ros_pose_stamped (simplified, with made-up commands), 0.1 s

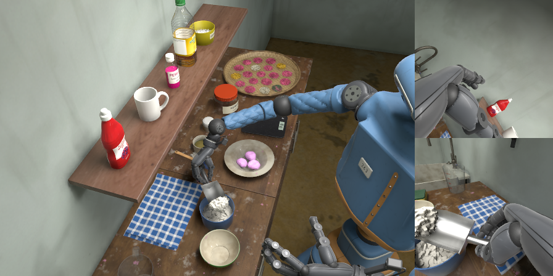R 599 -371 124, -2 53 -85, 100 0 -3, 9, tips 16 33 123, 25 59 125, 6 58 124, -14 43 56. L 585 200 612, 13 -98 13, -99 -13 -1, 96, tips 17 13 122, 29 -106 124, 6 -107 125, -18 -107 121. Camera 851 511 1310, -21 -67 -72, -94 35 -5
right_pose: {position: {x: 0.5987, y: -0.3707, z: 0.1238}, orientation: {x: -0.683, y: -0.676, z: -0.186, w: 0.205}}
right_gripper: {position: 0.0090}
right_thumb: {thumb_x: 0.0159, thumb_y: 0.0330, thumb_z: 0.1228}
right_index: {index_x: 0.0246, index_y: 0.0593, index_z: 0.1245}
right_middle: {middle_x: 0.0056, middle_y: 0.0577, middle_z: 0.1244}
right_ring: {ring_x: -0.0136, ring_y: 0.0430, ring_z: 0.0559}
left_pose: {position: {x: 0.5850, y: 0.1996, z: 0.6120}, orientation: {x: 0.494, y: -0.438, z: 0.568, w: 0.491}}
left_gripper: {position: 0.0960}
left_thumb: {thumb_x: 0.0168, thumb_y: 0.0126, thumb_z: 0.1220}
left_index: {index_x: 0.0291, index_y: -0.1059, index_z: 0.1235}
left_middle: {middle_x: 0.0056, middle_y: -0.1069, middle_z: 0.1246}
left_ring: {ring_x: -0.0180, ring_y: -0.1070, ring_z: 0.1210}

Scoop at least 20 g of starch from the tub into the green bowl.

right_pose: {position: {x: 0.5989, y: -0.3729, z: 0.1252}, orientation: {x: -0.681, y: -0.674, z: -0.194, w: 0.210}}
right_gripper: {position: 0.0000}
right_thumb: {thumb_x: 0.0194, thumb_y: 0.0573, thumb_z: 0.1136}
right_index: {index_x: 0.0236, index_y: 0.0454, index_z: 0.1194}
right_middle: {middle_x: 0.0056, middle_y: 0.0466, middle_z: 0.1190}
right_ring: {ring_x: -0.0134, ring_y: 0.0423, ring_z: 0.0570}
left_pose: {position: {x: 0.5851, y: 0.1995, z: 0.6119}, orientation: {x: 0.494, y: -0.438, z: 0.568, w: 0.491}}
